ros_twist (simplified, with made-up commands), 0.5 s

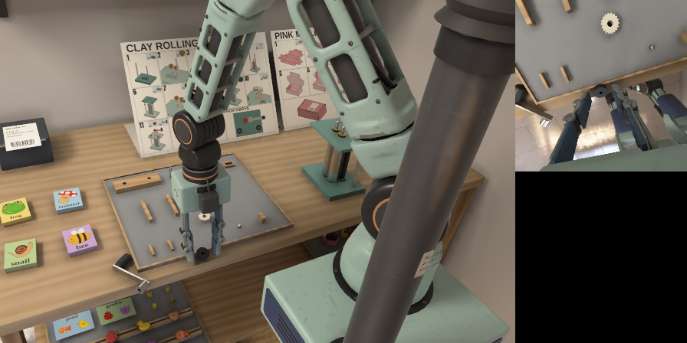R 335 161 34, -4 -4 -100, -3 -100 4, 43. Base. Camera -280 430 698, 70 -43 -57, -47 -88 9

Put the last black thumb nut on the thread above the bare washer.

twist: {linear: {x: 0.001, y: 0.000, z: -0.009}, angular: {x: 0.00, y: 0.00, z: 0.00}}
gripper: {position: 0.003}
cmd_vel: {linear: {x: 0.000, y: 0.000}, angular: {z: 0.000}}
